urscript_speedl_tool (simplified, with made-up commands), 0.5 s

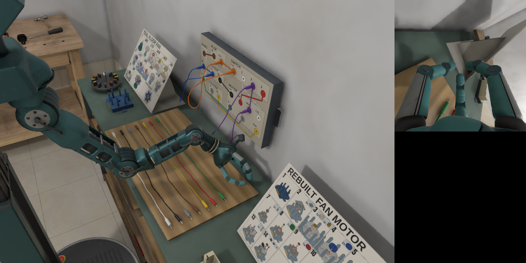R 190 822 746, 66 32 -68, -51 -48 -71, 23, tips 0 -20 153, 17 10 152, -17 10 152. Base. Camera 1766, 1 63 77, 100 -2 0

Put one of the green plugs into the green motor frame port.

speedl(in_tool([-0.045, -0.040, 0.019, 0.01, -0.05, 0.00]), a=5)
rq_move(215)
set_thumb([0.000, 0.000, 0.000])
set_index([0.000, 0.000, 0.000])
set_middle([0.000, 0.000, 0.000])
set_base([0.000, 0.000, 0.000])
